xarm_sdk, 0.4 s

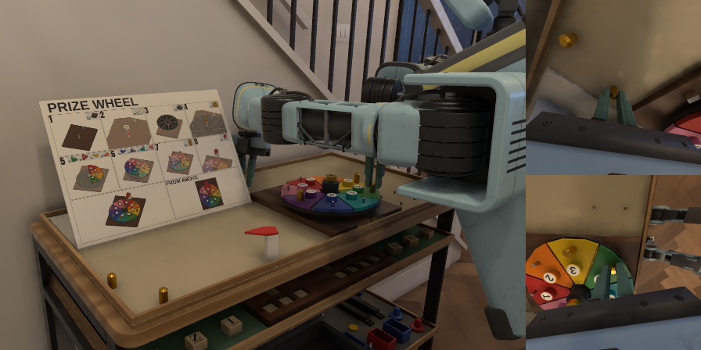R 361 8 82, 0 -1 -100, -96 -26 0, 13. L 655 166 34, -13 21 -97, -87 -50 1, 14. Base. Camera -234 851 408, 73 -61 -30, -64 -77 2
right.set_servo_cartesian([361.0, 8.2, 82.5, 179.9, -0.4, -74.7])
right.set_gripper_position(97)
left.set_servo_cartesian([654.7, 165.6, 34.3, 179.7, 14.1, -60.0])
left.set_gripper_position(106)
base.move(0.0, 0.0, 0.0)

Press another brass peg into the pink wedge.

right.set_servo_cartesian([361.0, 8.1, 81.1, 179.9, -0.4, -74.6])
right.set_gripper_position(75)
left.set_servo_cartesian([654.3, 165.4, 34.3, 179.7, 14.1, -60.0])
left.set_gripper_position(0)
base.move(-0.1, -0.1, 0.0)
